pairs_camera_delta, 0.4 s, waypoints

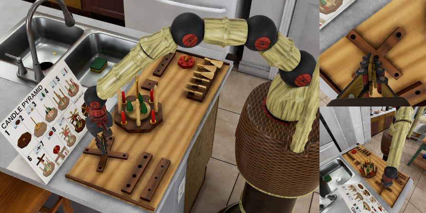R -227 165 1719, 0 71 70, 83 -40 40, 0. Base. Camera 1385, 0 -71 -70

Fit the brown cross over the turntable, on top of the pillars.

position x=+4 y=+2 z=+6 grip=+46
